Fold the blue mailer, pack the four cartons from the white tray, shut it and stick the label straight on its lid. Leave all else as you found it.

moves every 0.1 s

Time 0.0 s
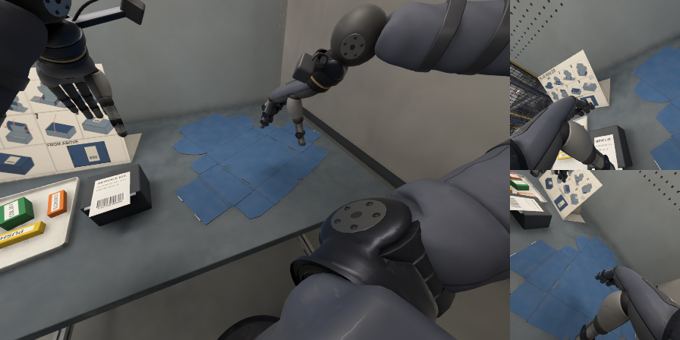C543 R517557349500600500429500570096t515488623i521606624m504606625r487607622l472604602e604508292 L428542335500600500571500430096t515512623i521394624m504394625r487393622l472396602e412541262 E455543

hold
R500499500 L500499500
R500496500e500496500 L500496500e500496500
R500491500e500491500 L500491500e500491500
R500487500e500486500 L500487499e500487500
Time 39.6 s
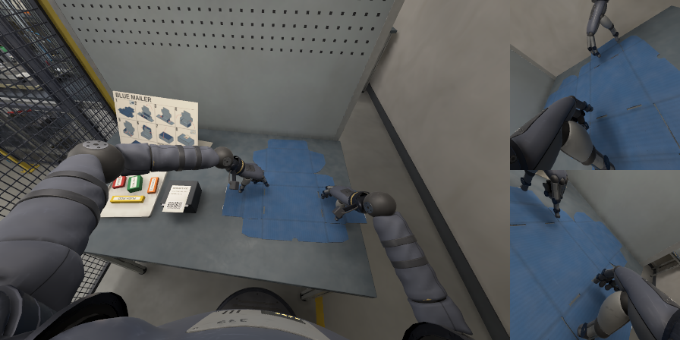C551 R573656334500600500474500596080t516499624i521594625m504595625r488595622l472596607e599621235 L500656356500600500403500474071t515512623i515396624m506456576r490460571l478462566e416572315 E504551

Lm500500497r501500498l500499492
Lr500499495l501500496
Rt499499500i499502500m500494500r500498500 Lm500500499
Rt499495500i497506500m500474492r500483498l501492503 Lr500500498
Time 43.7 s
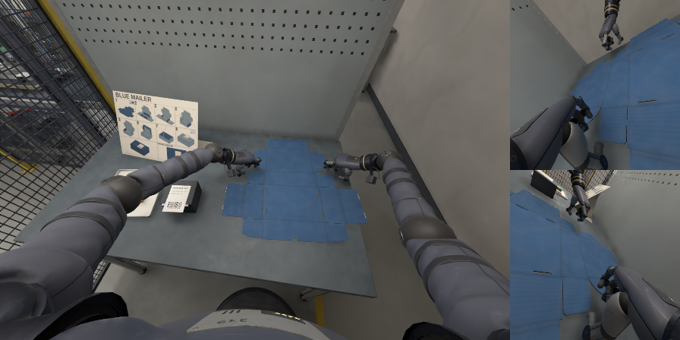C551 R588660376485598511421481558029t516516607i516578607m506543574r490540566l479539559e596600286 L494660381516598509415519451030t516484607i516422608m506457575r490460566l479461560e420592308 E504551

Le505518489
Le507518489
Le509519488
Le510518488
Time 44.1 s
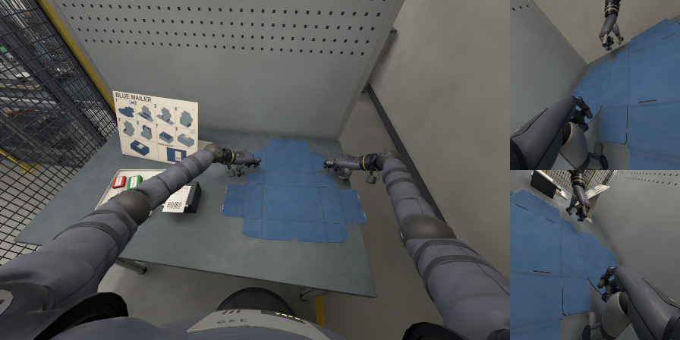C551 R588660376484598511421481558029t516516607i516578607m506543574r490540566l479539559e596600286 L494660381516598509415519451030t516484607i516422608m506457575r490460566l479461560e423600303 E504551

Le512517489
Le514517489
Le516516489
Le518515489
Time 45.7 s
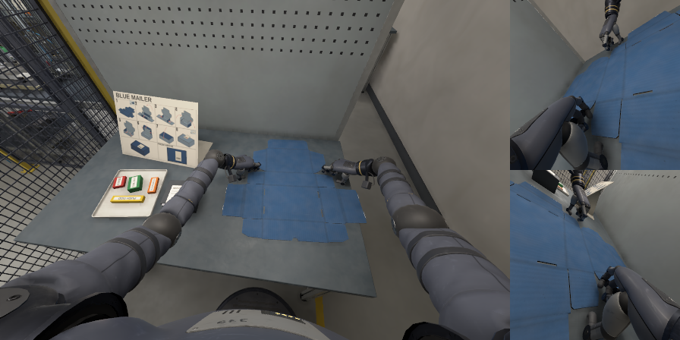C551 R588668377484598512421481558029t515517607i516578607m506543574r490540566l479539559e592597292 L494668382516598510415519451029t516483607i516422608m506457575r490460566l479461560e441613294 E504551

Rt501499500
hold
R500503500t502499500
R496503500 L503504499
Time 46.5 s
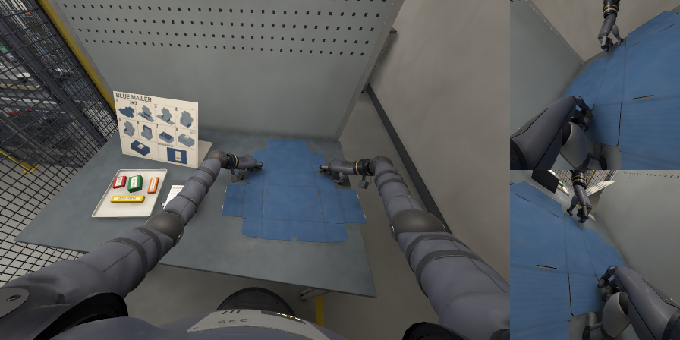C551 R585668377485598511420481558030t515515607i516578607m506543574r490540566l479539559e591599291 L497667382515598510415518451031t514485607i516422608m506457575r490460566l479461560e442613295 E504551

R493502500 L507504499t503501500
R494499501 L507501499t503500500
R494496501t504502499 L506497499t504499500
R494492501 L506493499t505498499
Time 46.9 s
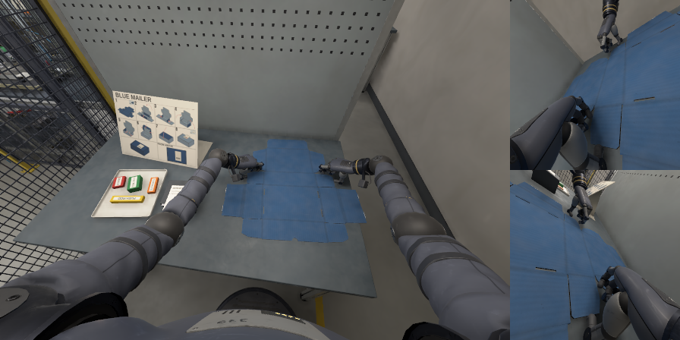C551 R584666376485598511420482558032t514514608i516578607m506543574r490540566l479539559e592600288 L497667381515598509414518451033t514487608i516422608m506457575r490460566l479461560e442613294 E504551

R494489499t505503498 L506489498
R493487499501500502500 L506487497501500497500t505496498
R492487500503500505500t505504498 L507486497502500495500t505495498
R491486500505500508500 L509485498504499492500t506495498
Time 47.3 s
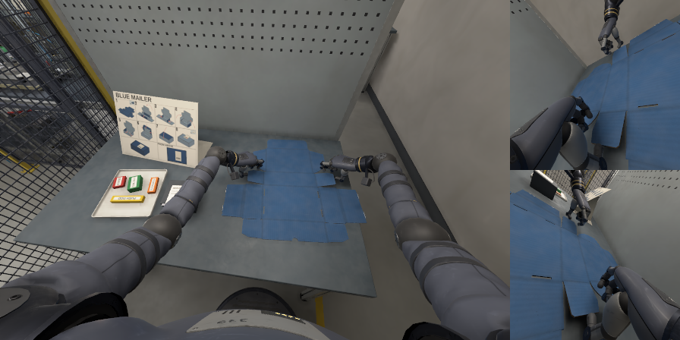C551 R584660377481597514421476557031t515515607i516578607m506543574r490540566l479539559e594602286 L498661382520597512415523452032t514486608i516422608m506457575r490460566l479461560e441614293 E504551

R490485499507500511500t505504498 L511484498506499488500t506495497
R488485499509500514500 L513484497507500485500e496509487
R487487499510500515500t505502499 L515485497508500484500t505496498e495509487
R487489499511500516500 L516488497509500483500e501511485
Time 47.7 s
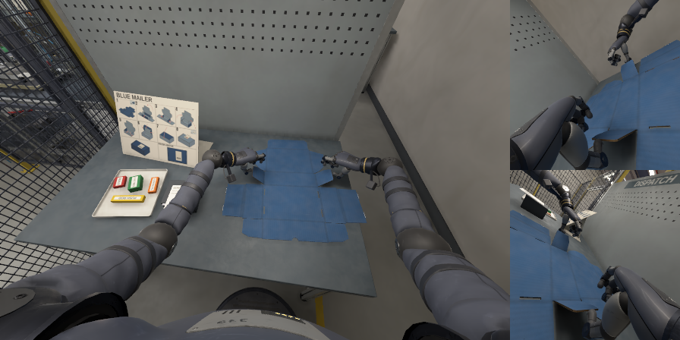C550 R580652377463589528428454551026t517520606i516578607m506543574r490540566l479539559e595606282 L503652382539589523423546456026t517480605i516422608m506457575r490460566l479461560e438617289 E504551

R486490499511500517500t504498500 L515490497509500482500
R485491499510500515500t503497501 L516492497508500484500t502503500
R482494499508500512500 L518494497507499487500t501504501
R480500501504502506500t501496501 L520500499504497494500t501505501e511503495
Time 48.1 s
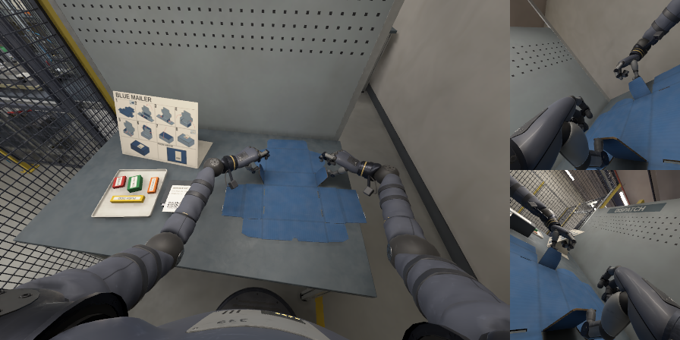C551 R573646377447575539439434544026t519520606i516578607m506543574r490540566l479539559e591610279 L510647381556576533435565462027t519481606i516422608m506457575r490460566l479461560e443621284 E504551

R479507504499504500500t500495501 L521507501499496500500t500505501e504499502
R477512505496504495500 L522510503496496505500t499504501e505496506
R476512504494504492500t498498500 L523513502495495508500t498503500e508496507
R479515503492506491500 L522515500494494510500e511495507
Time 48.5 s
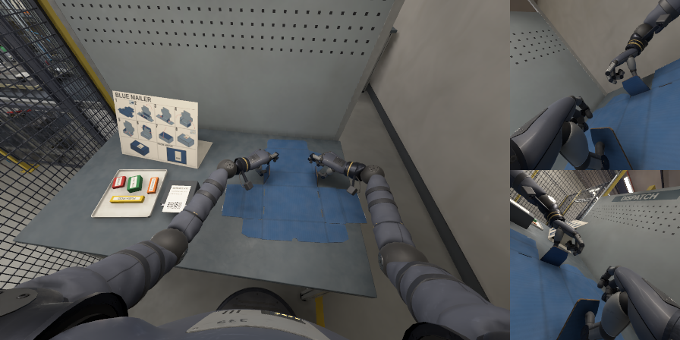C551 R563652379457583536436444553031t518515607i516578607m506543574r490540566l479539559e586614276 L519653381547583531432556453031t517485607i516422608m506457575r490460566l479461560e445619285 E504551

R483517503491507490500t498499500 L518517500493494511500t498501500e513495507
R486518503491507490500 L514518501492493511500
R488519503491507491500 L512518502492493511500
R492517503492506492500t499500499 L508517502492494510500t500500499e513492509
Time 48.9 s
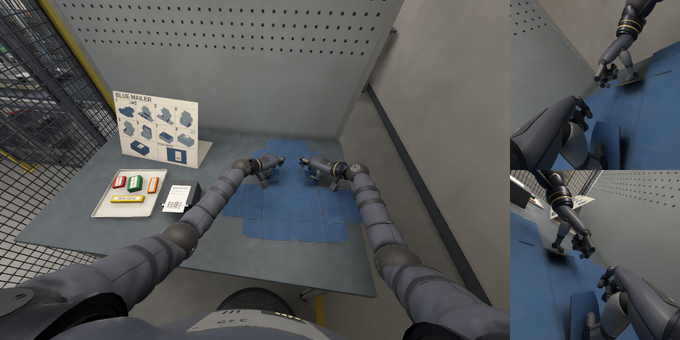C551 R558661380473592527436462566031t516515607i516578607m506543574r490540566l479539559e584616275 L524661382530592524429538441031t516485607i516422608m506457575r490460566l479461560e452617289 E504551

R495515502493505492500 L505515502493495508500e508491511
R496511501495503494500t499501499 L503512501496497506500e504492509
R497508501497501497500 L503508500498499503500t500500499e502494507
L501504500499500501500e500497504
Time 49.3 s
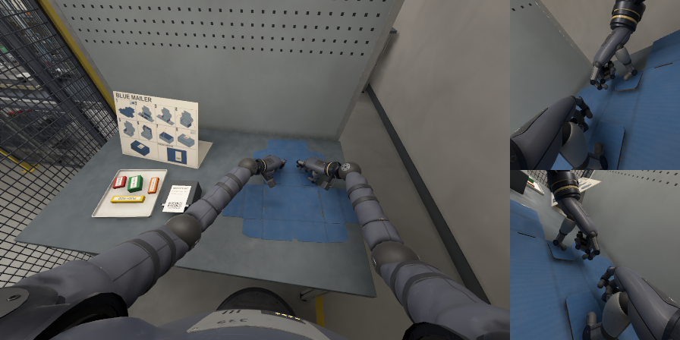C551 R557665380481596522436471571030t515516607i516578607m506543574r490540566l479539559e583615277 L525665382522596520429529436030t516484607i516422608m506457575r490460566l479461560e454614293 E504551

Rt501500500
R500502500
hold
R501500500500499501500 L499501500
R509490499503499503500 L492491500502501497500
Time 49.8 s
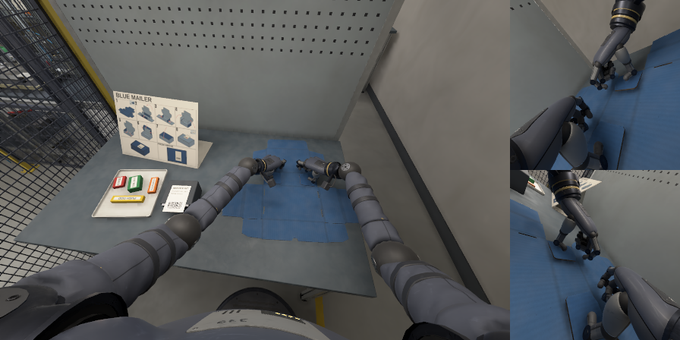C551 R557665380480596522435471571029t515516607i516578607m506543574r490540566l479539559e583615277 L525665382521596519429529436029t516483607i516422608m506457575r490460566l479461560e454613293 E504551

R519477499506498505500t501499500 L482478500505502494500t500501500
R528464496507495506500 L471465500506505492500
R534458493506492506500 L464459497505508493500
R537466482502491502500 L460466486502509498500e451498496
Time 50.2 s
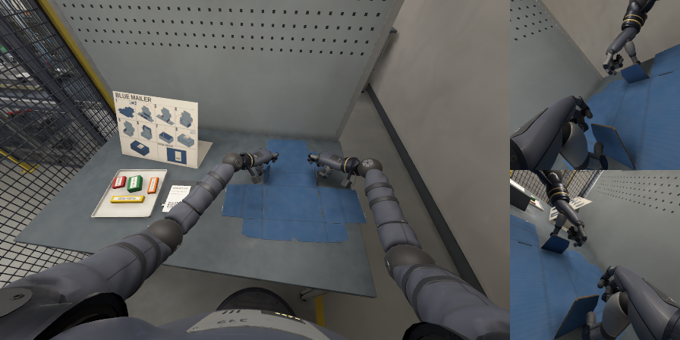C551 R568651379471591528434459563030t516516607i516578607m506543574r490540566l479539559e591613274 L514651382532592525428540444030t516484607i516422608m506457575r490460566l479461560e439616291 E504551

R537478470497491497500 L459478474498510503500
R534490459495492495500 L462489463496509505500
R529498452495494495500 L467497455495506506500
R518508447495496495500 L476507448495504506500
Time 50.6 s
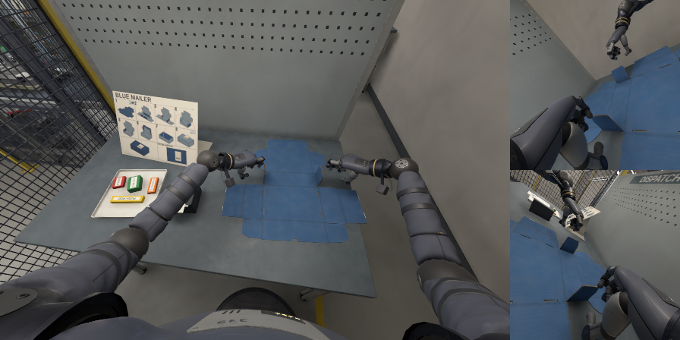C551 R583645361474594521424467556030t516516607i516578607m506543574r490540566l479539559e604611263 L497646366528594518419533451030t516484607i516422608m506457575r490460566l479461560e419616283 E504551

R508515445495498495500 L485514446496503505500
R501520445496499496500 L491520445497502505500
R499522446497500497500 L494522445497501504500
R498522446497500497500 L496521446497500504500
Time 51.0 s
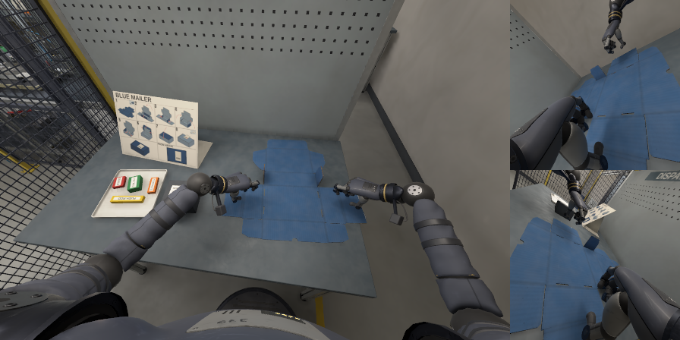C551 R585653337480597515422475557030t516516607i516578607m506543574r490540566l479539559e609613241 L492653342521597513416525452030t516484607i516422608m506457575r490460566l479461560e408619267 E504551

R498520449497499496500 L497520449497500504500
R498516460497499497500 L497516459498500503500
R498512472498500498500 L498512472499500502500
R500507486 L499507486
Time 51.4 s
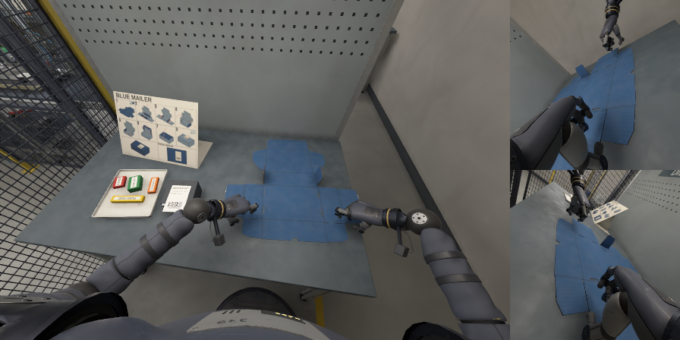C551 R585660319485598512420481557030t516516607i516578607m506543574r490540566l479539559e610612224 L491661324517598510415520451030t516484607i516422608m506457575r490460566l479461560e404620255 E504551

hold
hold
hold
R499507500 L500507500499500500500
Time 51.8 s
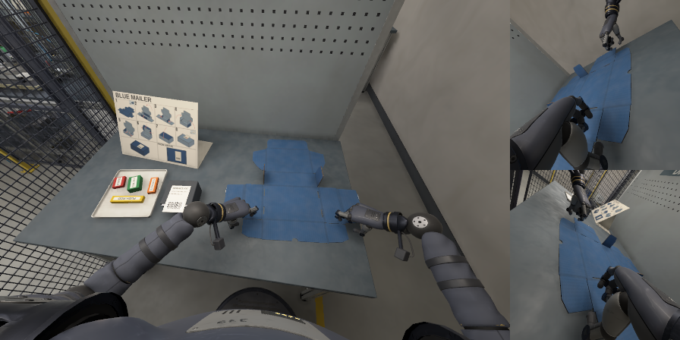C551 R585661318485598512420481557030t516516607i516578607m506543574r490540566l479539559e610612223 L491661323517598510415519451030t516484607i516422608m506457575r490460566l479461560e404620253 E504551

R499515500 L500515499
R500517500 L500517499e505504495
R499515500 L500515500
R496509500 L503509500
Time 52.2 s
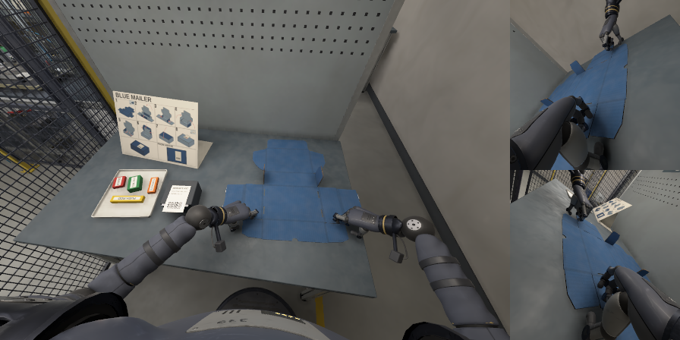C551 R584668318485598511420481557030t516516607i516578607m506543574r490540566l479539559e608614223 L491667323517598509415519451030t516484607i516422608m506457575r490460566l479461560e406621252 E504551

R493503501 L506504499
R492503501 L509504500t501500500
R493503501 L509504500
R493503501 L507504500
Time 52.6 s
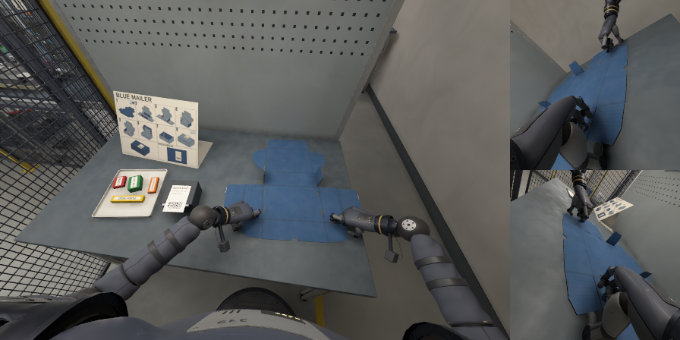C551 R582668318486598512420482557030t515515607i516578607m506543574r490540566l479539559e608615224 L494668323516598509415518451030t515484607i516422608m506457575r490460566l479461560e408623253 E504551

R493502500t501501500 L507503499t502500500
R493499501 L506500499
R494496501 L506497500t504499500
R495492501t504503499 L506493500t505498500
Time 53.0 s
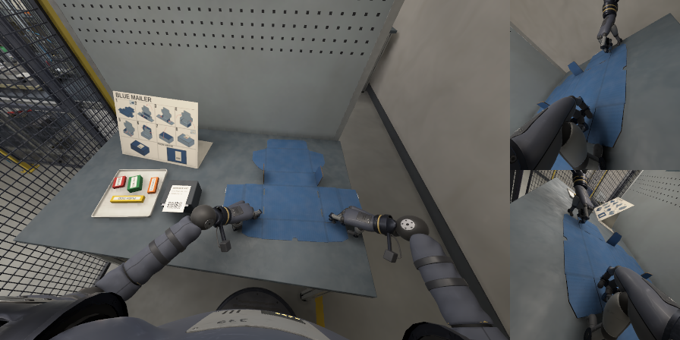C551 R581667318486598511420482557032t513514608i516578607m506543574r490540566l479539559e607614224 L494667323515598509415518451032t513486608i516422608m506457575r490460566l479461560e408623253 E504551

R495489500500500502500 L505489499t505497499
R494487499501500503500t505504498 L506486498501499497500t506496498
R493486499502500504500t506504497 L507485498502499495500t506495498
R492486498505500508500t506505497 L508484497504500492500t506495497
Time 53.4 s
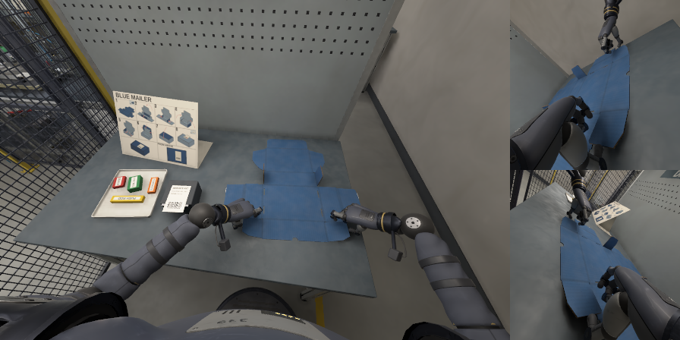C551 R581661318483598513420479556031t513515608i516578607m506543574r490540566l479539559e609613223 L495662323518598511415521451032t514486608i516422608m506457575r490460566l479461560e408622253 E504551

R490485498507500511500t507504497 L509483497506500488500t506495497
R488485498508500514500t506504498 L512483497508500485500t507495497
R486486498510500516500t506502498 L514484497509499483500t506496498
R486489498511501517500 L515487497509499482500
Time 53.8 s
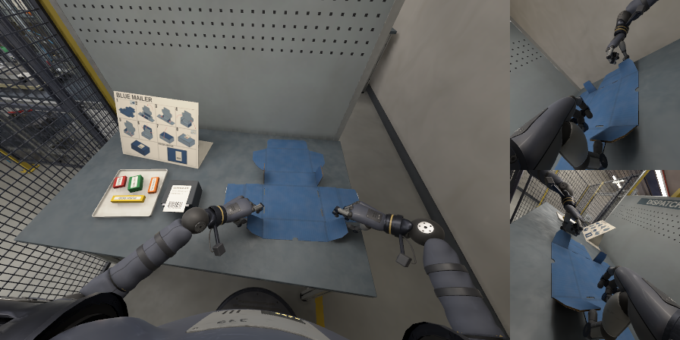C551 R577653319465590525426457552025t516521605i516578607m506543574r490540566l479539559e605615219 L499653323537590522421543456026t517480606i516422608m506457575r490460566l479461560e404620250 E504551

R487490499511501517500t505497500 L516489496509500482500
R485491498510500515500t504496501 L516491496508500484500t503503501
R482493499508500512500t503495501 L517494497507499487500t503504501
R480499501504502506500t502495501 L519500499503497494500t502505502
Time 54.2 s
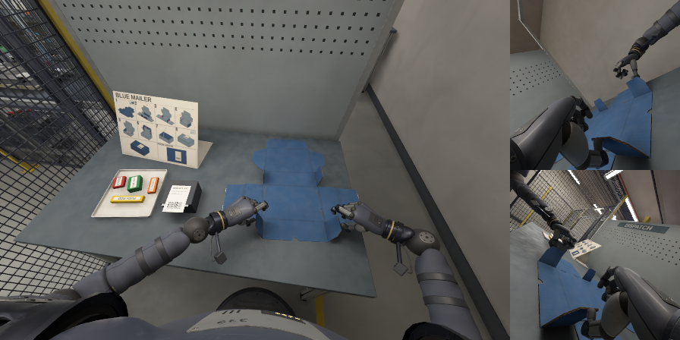C551 R570647318448576538438435544025t519520605i516578607m506543574r490540566l479539559e596620216 L506647322556576532434565462025t519479605i516422608m506457575r490460566l479461560e398617252 E504551

R479506504499504500500t501494501 L521506501499496501500t501506502
R479509505496505495500t499496500 L523508502497495505500t499504501
R478512503494505492500t498497500 L523512501495495509500t498503500
R479515503492506491500t498498500 L520516501493494511500t498502500
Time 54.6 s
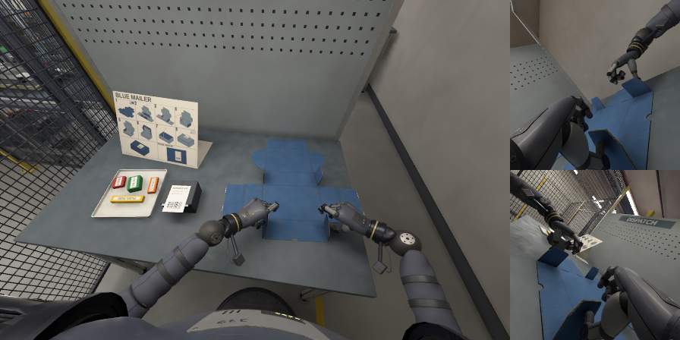C551 R561651320455581537437442551031t519515607i516578607m506543574r490540566l479539559e593622215 L515651322549581532432558455031t519485607i516422608m506457575r490460566l479461560e419628241 E504551

R482518504491506490500t498498500 L517518502493493511500t498501500
R486519503491506490500t498499499 L514519502492493511500e541507491
R490518503492507491500t498500499 L511518502492493511500t499500499e531504499
R492517503492507491500 L508516502492494510500t499500499e523503504
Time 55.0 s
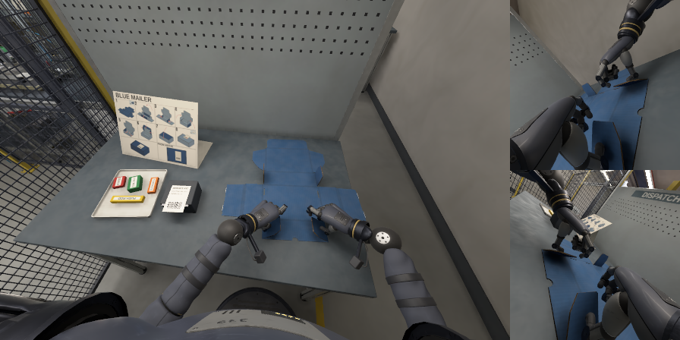C551 R555660321471591529435459564031t516515607i516578607m506543574r490540566l479539559e592622215 L520660323531591526429541442031t517485607i516422608m506457575r490460566l479461560e437632237 E504551

R494514502492505492500t499500499 L506515501493495509500t499499499e515502507
R496511502495503495500e499502506 L504511502496497506500e507500508
R497508501498501497500e500500504 L502508501498499503500e500500507
R499505500499500499500t500500499e499501502 L501505500
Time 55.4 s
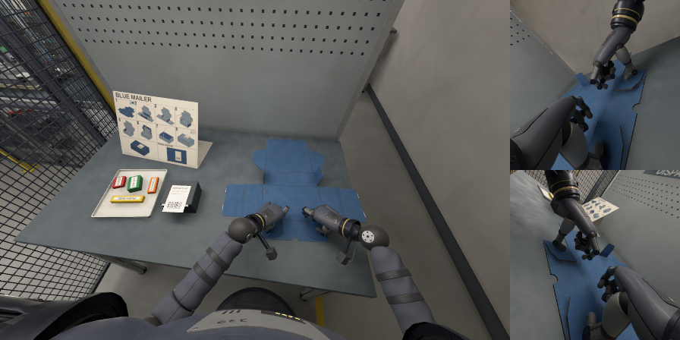C551 R554665321480595522436470571030t515515607i516578607m506543574r490540566l479539559e591623218 L522665323522596520429529436030t515484607i516422608m506457575r490460566l479461560e441632240 E504551

hold
hold
hold
R508490499503499503500 L492491501502501497500t501502500e482498503
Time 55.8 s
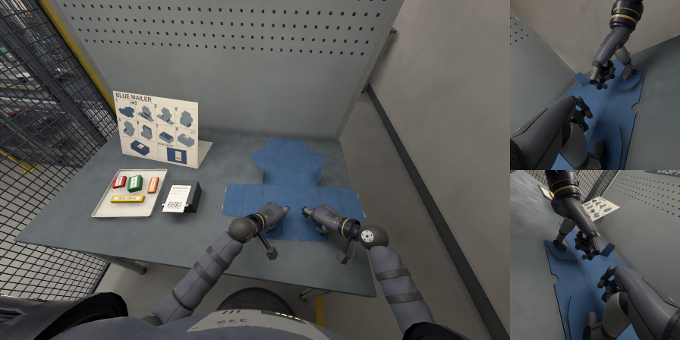C551 R554664321480595522436470570029t515516607i516578607m506543574r490540566l479539559e591623218 L522665323522596520429529436029t515483607i516422608m506457575r490460566l479461560e441632240 E504551

R518478498506497505500t501499500 L482479501505503494500e466496503
R526467497507495506500 L473466500507505492500e455493505
R532461498506493506500 L466461500505507493500
R540466504501491502500 L460466508501509498500t500499500
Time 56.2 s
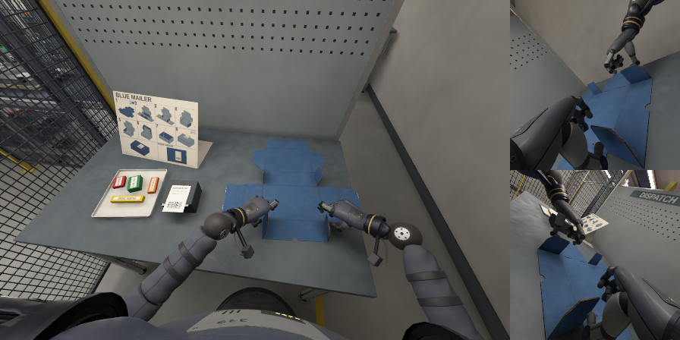C551 R566650321470591528433459562030t516516607i516578607m506543574r490540566l479539559e601618216 L509650324532592525427540445030t516484607i516422608m506457575r490460566l479461560e423629244 E504551

R546477513497490497500t500501500 L457476518498510503500
R548490522495491494500 L456490528495509506500
R548502528494493493500 L456503533494507508500
R544514530494496494500 L459514535495504507500
